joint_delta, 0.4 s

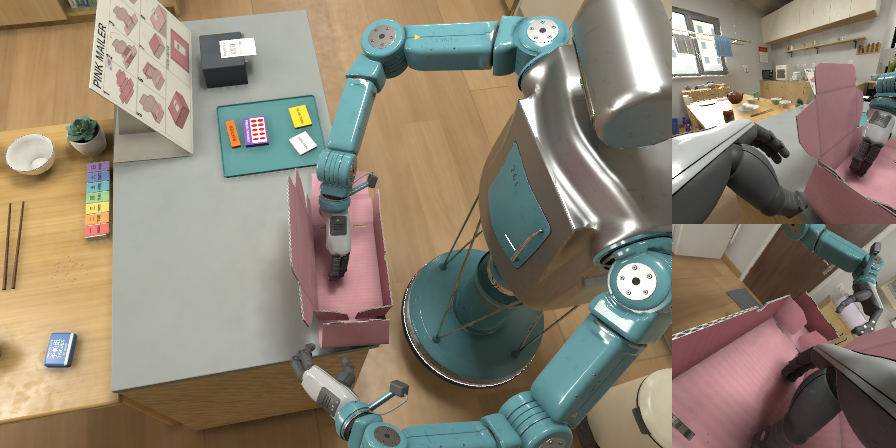R joints 81 29 -95 91 86 -41 -30, 496 -29 838, 13 -2 -99, 8 100 -1, 81, tips 15 -1 124, 21 94 125, 5 95 125. L joints 43 33 -11 81 85 -77 -6, 553 217 944, -21 -63 -74, -89 44 -13, 53, tips 15 -15 125, 21 -82 126, 4 -83 125. Torso joints 286. Base. Camera 612 421 1907, -11 -44 -89, -98 18 4

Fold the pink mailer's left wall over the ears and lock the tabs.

R500487484486486484507485t500500500i502487501m500501500 L364505595576589544179506t500505500i500498500m500499500 B500500500
